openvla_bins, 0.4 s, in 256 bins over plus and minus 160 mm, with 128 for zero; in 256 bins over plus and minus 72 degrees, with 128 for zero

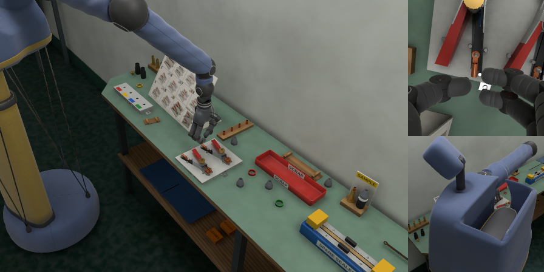R -2 10 1734, -2 78 62, -66 46 -60, 10, tips 0 -17 159, 15 16 160, -15 15 160. Base. Camera 1163, 2 -78 -63

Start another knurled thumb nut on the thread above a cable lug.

76 116 121 128 138 135 30 128 124 128 128 132 128 128 132 128 128 128 128
